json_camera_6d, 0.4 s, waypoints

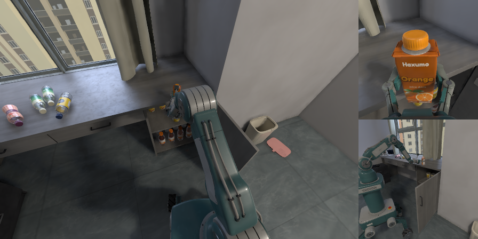R -14 -175 916, 6 -67 74, 100 5 -4, 47. Base. Head 0 50. Camera 1040, 0 -64 -77
{"arm": {"position": [-0.014, -0.175, 0.916], "rotation": [0.009, -0.738, -0.675, 0.998, 0.047, -0.037], "gripper": 0.047}, "base": [0.000, 0.000, 0.000], "head": [0.001, 0.872]}

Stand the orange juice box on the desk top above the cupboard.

{"arm": {"position": [-0.046, -0.244, 0.964], "rotation": [0.010, -0.737, -0.676, 0.998, 0.046, -0.036], "gripper": 0.037}, "base": [0.000, 0.000, 0.000], "head": [-0.002, 0.872]}
